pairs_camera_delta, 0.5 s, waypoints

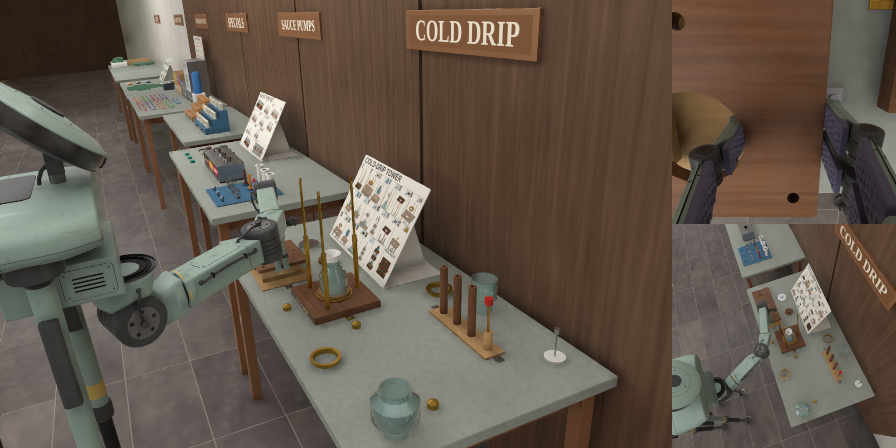R -186 123 1811, 13 91 40, 39 32 -86, 55. Base. Camera 854, -7 -92 -38

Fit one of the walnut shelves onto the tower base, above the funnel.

position x=-27 y=-121 z=-141 rotation rx=-1.0 ry=-4.3 rz=-0.7 grip=-10 | base forward=+0 left=+0 turn_left=+0.0
